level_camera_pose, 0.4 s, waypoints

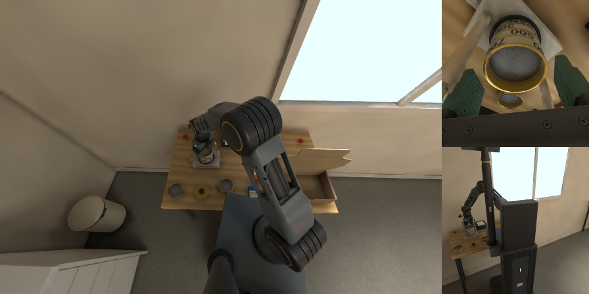R -84 650 400, 0 100 0, 63 0 77, 88. Base. Head 13 58. Camera 782, 0 85 53, 100 0 0
R479663350500600500563500577088 B500500500 E500500

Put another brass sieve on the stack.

R476644346500600500563500577094
